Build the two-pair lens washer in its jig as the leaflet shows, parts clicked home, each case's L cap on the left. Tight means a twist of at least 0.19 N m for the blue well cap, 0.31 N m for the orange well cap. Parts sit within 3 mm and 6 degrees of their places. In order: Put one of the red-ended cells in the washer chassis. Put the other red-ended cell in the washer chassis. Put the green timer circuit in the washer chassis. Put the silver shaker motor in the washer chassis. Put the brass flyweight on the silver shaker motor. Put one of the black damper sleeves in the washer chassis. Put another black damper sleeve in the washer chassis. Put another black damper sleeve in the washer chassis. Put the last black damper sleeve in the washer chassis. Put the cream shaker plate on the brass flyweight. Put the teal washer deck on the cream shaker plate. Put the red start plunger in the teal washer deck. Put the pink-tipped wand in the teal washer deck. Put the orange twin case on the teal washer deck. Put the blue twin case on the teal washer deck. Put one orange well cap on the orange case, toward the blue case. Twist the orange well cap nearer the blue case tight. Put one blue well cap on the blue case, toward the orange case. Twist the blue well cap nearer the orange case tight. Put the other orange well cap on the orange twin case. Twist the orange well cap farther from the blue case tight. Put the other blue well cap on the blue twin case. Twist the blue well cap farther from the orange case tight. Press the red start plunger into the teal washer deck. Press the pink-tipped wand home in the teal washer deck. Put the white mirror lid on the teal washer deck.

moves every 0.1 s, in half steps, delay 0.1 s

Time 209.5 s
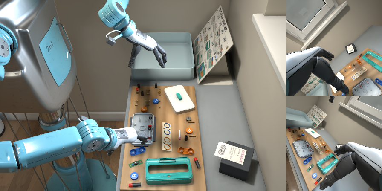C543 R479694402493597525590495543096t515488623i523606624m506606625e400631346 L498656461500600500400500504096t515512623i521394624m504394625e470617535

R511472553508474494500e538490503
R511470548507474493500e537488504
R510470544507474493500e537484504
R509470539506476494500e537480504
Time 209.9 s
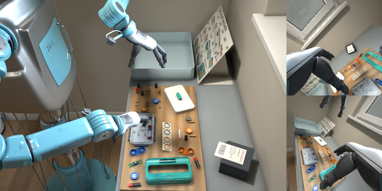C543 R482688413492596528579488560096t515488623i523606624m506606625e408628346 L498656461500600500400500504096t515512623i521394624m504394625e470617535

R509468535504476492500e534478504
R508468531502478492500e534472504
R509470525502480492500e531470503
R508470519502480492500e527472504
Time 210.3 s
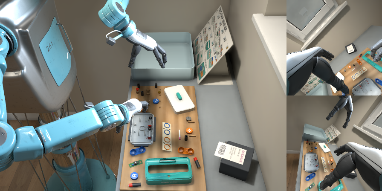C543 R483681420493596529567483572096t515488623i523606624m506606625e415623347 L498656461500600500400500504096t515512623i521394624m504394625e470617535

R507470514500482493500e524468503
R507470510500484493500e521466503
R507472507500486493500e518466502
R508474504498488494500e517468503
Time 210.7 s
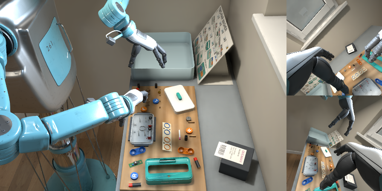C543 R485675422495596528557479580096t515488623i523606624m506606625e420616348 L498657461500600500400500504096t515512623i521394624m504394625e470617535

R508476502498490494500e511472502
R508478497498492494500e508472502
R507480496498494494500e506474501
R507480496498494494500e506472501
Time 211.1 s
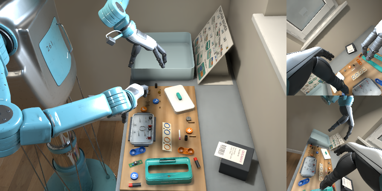C543 R487670422498596526551478583096t515488623i523606624m506606625e422610348 L498656461500600500400500504096t515512623i521394624m504394625e470617535

R505484497497496495500e503478501
R504486495498496497500e503482501
R502488496499496498500e500488500
R502492496499498498500e503488501
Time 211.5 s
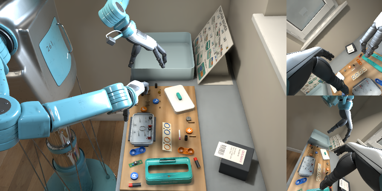C543 R488667421500597525547478585096t515488623i523606624m506606625e422606348 L498656461500600500400500504096t515512623i521394624m504394625e470617535

R503494498
R502496499499500498500
hold
hold
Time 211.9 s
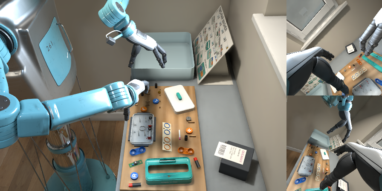C543 R488666420501597524547478586096t515488623i523606624m506606625e422604348 L498656461500600500400500504096t515512623i522394624m505394625e470617535

hold
hold
Li501500500m501500500
Li502500500m502500500
Li502500500
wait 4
Rt500503501i501493501m500496500 L498504523497512499500t500497501i501507501m500504500
Rt500509501i501488501m500491500 L496508548494526499500t500491501i501512501m500509500
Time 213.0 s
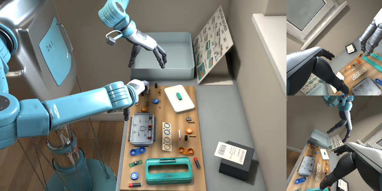C543 R488666420501597524547478586096t515488623i523604625m506606625e422604348 L498657462500600499400500508096t515512623i523396625m506395625e470618538

Rt500511501i500486501m500488500 L495512575491540501500t500489501i500514501m500512500
Rt500512500i500488500m500488500 L492514592490548499500t500488500i500512500m500512500
Rt500511500i500489500m500488500 L492514599489552498500t500489500i500511500m500512500
Rt500512500i500489500m500488500 L491514598488552496500t500488500i500511500m500512500e434504643
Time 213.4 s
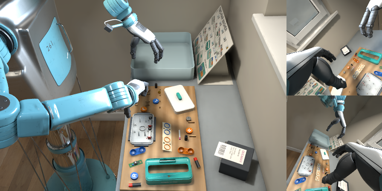C543 R488666420501597524547478586071t515503624i524587626m506591625e422604348 L497659480500600492408503540071t515497624i524413626m506409625e463622566

Rt500513500i500489500m500488500 L491516598488552496500t500487500i500511500m500512500
Rt500512500i500488500m500488500 L492518599488552496500t500488500i500512500m500512500
Rt500511500i500489500m500488500 L493518598489552495500t500489500i500511500m500512500
Rt500510500i500494500m500493500 L495516597488552493500t500490500i500506500m500507500
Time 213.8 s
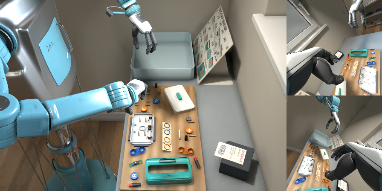C543 R488666420501597524547478586042t515517624i524572626m506575625e422604348 L494663501499599484431511571042t515483624i524428626m506425625e446621591

Rt500504500i500497500m500495500 L495514593487548492500t500496500i500503500m500505500
Rt500503500m500497500 L495512583489544491500t500497500m500503500
Ri500498499 L496508563492536491500i500502499
Rt501511497i499494498m500494498 L496504541494524494500t501489497i499506498m500506498
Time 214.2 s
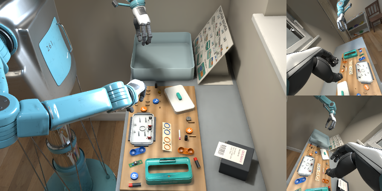C543 R488666420501597524547478586032t515522625i524569625m506570625e422604348 L494666518499597476457521588032t515478625i524431625m506430625e434620600

Rt500502500i500499500m500499500 L497502521498512497500t500497500i500501500m500501500
Ri500502500 L499502506t499500500i500498500
Ri500503501 L500502500500502500500t499504501i500497501
hold
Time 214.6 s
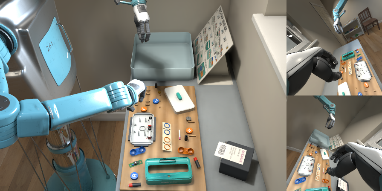C543 R488666420501597524547478586029t515525624i524569625m506569625e422604348 L493666521499597475462523590028t515475624i524431625m506431625e432621601

hold
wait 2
R500502500 L499502498
R500510500e496522498 L500508500e500512500
R500518500e495542496 L500518500e499530498
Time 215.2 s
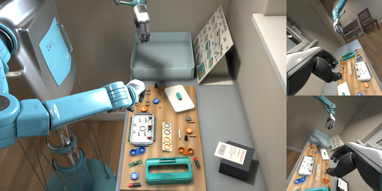C543 R488667420501597524547478586029t515525624i523569625m506569625e422606348 L493667521499597475462523590029t515476624i523431625m506431625e432622601

R500528500e495552496 L500528500e499542498
R502534499e495558496 L500534500e499550498
R502544499e496564498 L500544500e499556498
R500550500e497564499 L500550500e501556497
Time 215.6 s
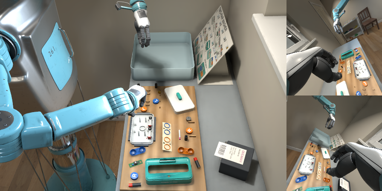C543 R488674420501597524547478586029t515525624i523569625m506569625e421618348 L493674521499597475462523590029t515476624i523431625m506431625e432632600

R500548500e499558498 L500548500e501552497
R500542500e499552498 L500542500501500502500e502548499
R500540500e499550498 L500540500e502548499
R500538500e499548498 L500538500e500546500
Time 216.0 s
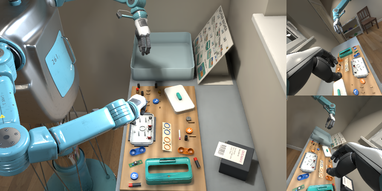C543 R488684420501597524547478586029t515525624i523569625m506569625e421630347 L493684521498597475462522590029t515476624i523431625m506431625e432643600

R500536500e499544498 L500536500e501542502
R500538500e501548497 L500538500e501544502
R500542500e501552497 L500542500e501548502
R500544500e501554497 L500544500e501550502
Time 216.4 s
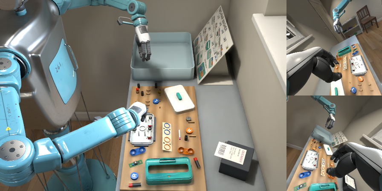C543 R488693420501597524547478586029t515525624i523569625m506569625e421641347 L493693521498597475462522590029t515476624i523431625m506431625e432653600

R500546500e501554497 L502544499e501552502
R500546500e502554499 L500546500e501552502
R500546500e502554499 L500546500e501550502
R500546500e502552499 L500546500e501550502
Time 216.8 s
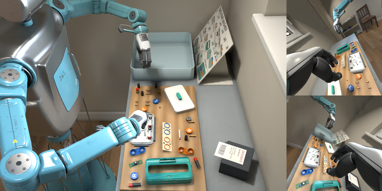C543 R488703420501597524547478586029t515525624i523569625m506569625e421653346 L493703521498597475462522590029t515476624i523431625m506431625e433664601

R500546500e502552499 L500546500e501550502
R500540500e502550499 L500542500e501546502
R500540500501500502500e502546499 L500540500e501544502
R500538500e503542498 L500538500e501542502
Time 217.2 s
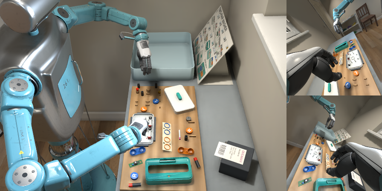C543 R488712420501597525547478586029t515525624i523569625m506569625e421663346 L493712521498597475462522590029t515476624i523431625m506431625e433674601

R500538500e501544497 L500538500e502542503
R500540500e501548497 L500540500e502544503
R500542500e501548497 L500542500e502546503
R500542500e501548497 L500542500e502546503
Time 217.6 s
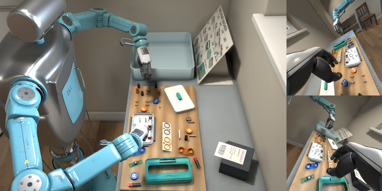C543 R488721420501597525547478586029t515525624i523569625m506569625e421673345 L493721521498597475462522590029t515476624i523431625m506431625e433684602

R500540500e501548497 L500540500e502546503
R500540500e501548497 L500540500e502546503
R500536500e501548497 L500536500e502544503
R500530500e501544497 L500530500e502542503
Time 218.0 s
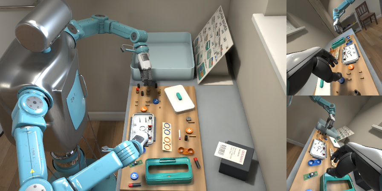C543 R488729420501597525547478586029t515525624i523569625m506569625e422684345 L493729521498597475462522590029t515476624i523431625m506431625e434694602

R500520500e501534497 L500520500e502532503
R498510501499500498500e499522498 Le500520500
L500502500499500498500
hold
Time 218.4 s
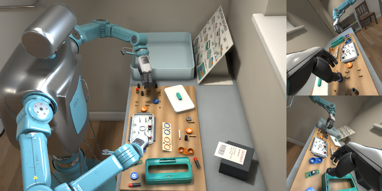C543 R488732420501597524547478586029t515525624i523569625m506569625e421688344 L493732521499597475462523590029t515476624i523431625m506431625e434698602

L500504500500500500500
hold
hold
R500504493499522506500t500505500i500495500m500495500
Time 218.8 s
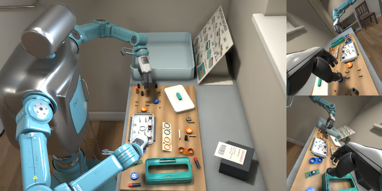C543 R488732420501597524547478586029t515525624i523569625m506569625e421688344 L493732521499597475462523590029t515476624i523431625m506431625e434698602

R497508485496548512500 L500500500
R495510482494564516500t500505499i500498499m500498499
R494508480494572516500t501517495i499493498m500493497
R497508478494578516500t500505499i500498500m500497500
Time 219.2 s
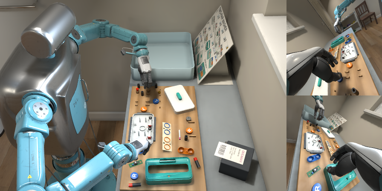C543 R487734417500598520580488559016t515533623i523564624m506564624e416684342 L493732521499597475462523590029t515476624i523431625m506431625e434698602

R502510474494584516500t501511497i500493499m500493499
R510510472493588514500t502515494i499491497m500491497
R518510469492594513500t499492502i501503501m500503501
R519512468492600513500
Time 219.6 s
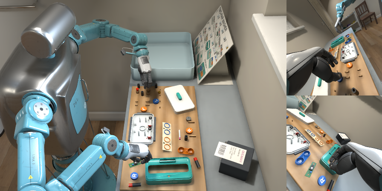C543 R489736410500599514600500499000t516545620i523557623m506556623e420689344 L493732521499597475462523590029t515476624i523431625m506431625e434698602

R504512473492604513500i501507502
R487512477491598511500
R481508482491578508500
R484508487493558507500e546526532
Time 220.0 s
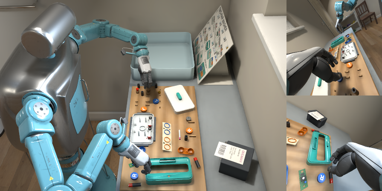C543 R487738405501600509576505436018t515530624i524564625m506563625e434701353 L493732521499597475462523590029t515476624i523431625m506431625e434698602

R488508489494550506500e549474516
R488508489494548506500e555430507
R489506483493556504500e559408509
R493508478493566504500e559414520
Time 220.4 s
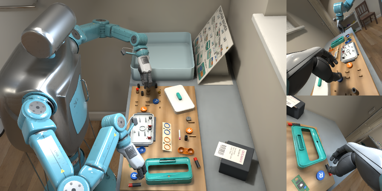C543 R485740402500600505546504412019t515530624i524564625m506563625e445690356 L493732521499597475462523590029t515476624i523431625m506431625e434698602

R497508478492566503500e550436524
R499506484494554502500e535458520
R498504489497536502500e519480514
R498502497498516501500e509490506
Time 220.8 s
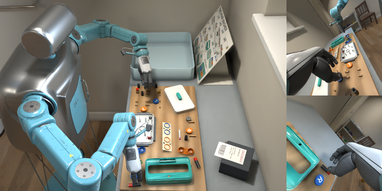C543 R484741398500600500508500400019t515530624i524564625m506563625e453680360 L493732521499597475462523590029t515476624i523431625m506431625e434698602

R498502501500504500500
R501500502
hold
hold
hold
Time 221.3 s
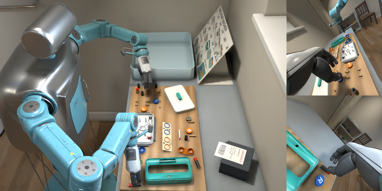C543 R484741398500600500507500400019t515530624i524564625m506563625e453679360 L493732521499597475462523590029t515476624i523431625m506431625e434698602

R506524501e505502504
R510546501e511508512
R509556499e512512514
R503554501
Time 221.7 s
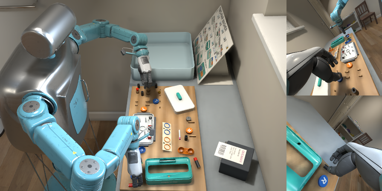C543 R486749398500600500507500400019t515530624i524564625m506563625e455681362 L493732521499597475462523590029t515476624i523431625m506431625e434698602

R500542500500500500500
R500528500
R500514500
hold
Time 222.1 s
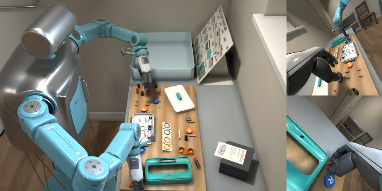C543 R486755398500600500507500400019t515530624i524564625m506563625e455684363 L493732521499597475462523590029t515476624i523431625m506431625e434698602

Rt501504500i500496500m500495500
hold
Ri500495500m500495500
Rt500505500i500495500m500495500
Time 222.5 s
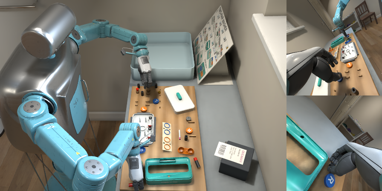C543 R486755399500600500507500400013t515531624i524560625m506559625e455684363 L493732521499597475462523590029t515476624i523431625m506431625e434698602

Ri500495500m501500500
Rt501500500i500495500
R499506498t501505498i499498499m500497498
Rt501511496i499496498m499493497
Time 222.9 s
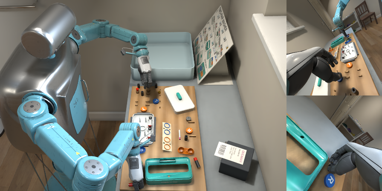C543 R486755398500600500507500400012t515531625i524557626m507558625e455684363 L493732521499597475462523590029t515476624i523431625m506431625e434698602

Rt502518494i498494497m499492497
hold
Rt502517495
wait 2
R499486498
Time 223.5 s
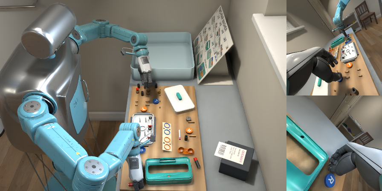C543 R486755399500600500507500400009t515533624i523557625m506557625e455684363 L493732521499597475462523590029t515476624i523431625m506431625e434698602

R500466500
R502440511499494498500e504464499
R504430528500482500500e515444512
R511454560498462501500e536442536
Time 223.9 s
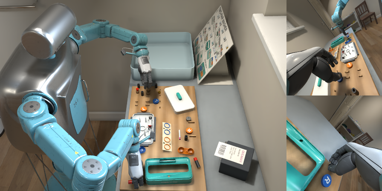C543 R486746400500600500510500401009t515534624i523558625m506557625e456676363 L493732521499597475462523590029t515476624i523431625m506431625e434698602

R517484590498446501500e549462556
R518498603500438500500e548484562
R519500605501436502500e542492559
R519502605501434502500t501515495i499492497m499492496e537492559
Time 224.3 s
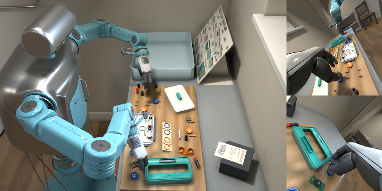C543 R489742419500600500548500412009t515534624i523558625m506557625e467671376 L493732521499597475462523590029t515476624i523431625m506431625e434698602

R521500604502434499500e531490557
R519500605502436499500e526494557
R519500605502436499500e522492555
R519500605502436499500e519496550
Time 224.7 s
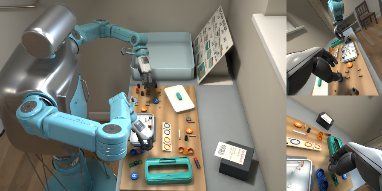C543 R494742442500600499584500445009t515534624i524557625m506557625e473669389 L493732521499597475462523590029t515476624i523431625m506431625e434698602

R519500600503436501500e513506542
R518504589501444502500
R514512572502454499500
R508522545502472499500
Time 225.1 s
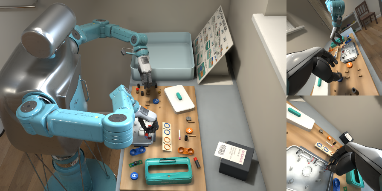C543 R497743462500600499599500486009t515534624i524557625m506557625e476671397 L493732521499597475462523590029t515476624i523431625m506431625e434698602

R505530518503488501500
R502522503
hold
hold
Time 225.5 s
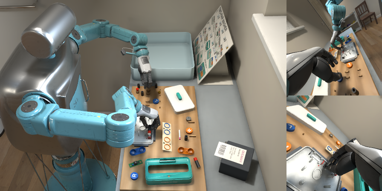C543 R498748466500600500600500496009t515534624i524557625m506557625e476674398 L493732521499597475462523590029t515476624i523431625m506431625e434698602

hold
hold
R498508501500498500500t500515495
R497516499
R497518499
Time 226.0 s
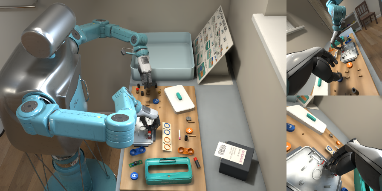C543 R498749466500600500600500496009t514534624i524557625m506557625e476675398 L493732521499597475462523590029t515476624i523431625m506431625e434698602

R500516500
R500512500
hold
hold
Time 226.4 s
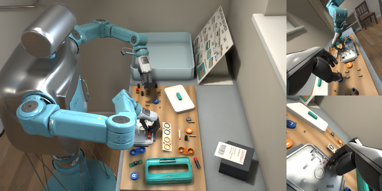C543 R498751466500600500600500496008t514533624i524557625m506557625e476676399 L493732521499597475462523590029t515476624i523431625m506431625e434698602

R500502500t500508498i499497499m500496499
R500502500498498501500t499500500i500499500m500499500
Rt500499500i500501500m500501500
R500502500500500500500t500499500i500502500m500502500
Rt500499500i500503500m500503500
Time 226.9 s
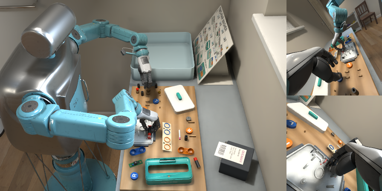C543 R498751466500600500600500497012t514531625i524558625m506558625e476676399 L493732521499597475462523590029t515476624i523431625m506431625e434698602

R499500498
R501486497t500499499i500502500e501484497
R500474493t501505500i500498500m501498500
R498478487t501506500i500496500m501495500
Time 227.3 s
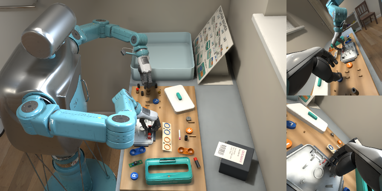C543 R498749466500600500600500497014t514531624i524560625m506560625e476674398 L493732521499597475462523590029t515476624i523431625m506431625e434698602

R498490479t501505500
R499496484499500498500t501505500i500496500m500495500
R500500493t500505500i500496500m500495500
R500510500i500496500m500495500
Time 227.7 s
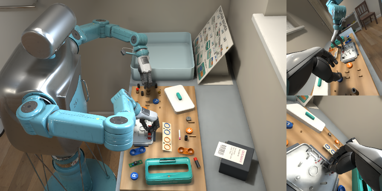C543 R498747463501600500600499497001t515538624i524555625m507553625e475673395 L493732521499597475462523590029t515476624i523431625m506431625e434698602

R500518500t500505500i500495500m500497500
R500522500t500504499i500498500m500498499
R497524499t501506498i499498499m499497498
R497530499
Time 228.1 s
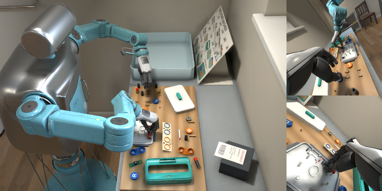C543 R498750463501600500600499497000t515541624i524552625m507552625e475675395 L493732521499597475462523590029t515476624i523431625m506431625e434698602

R498532501
Rm500496499
R498528497
hold
R496528498
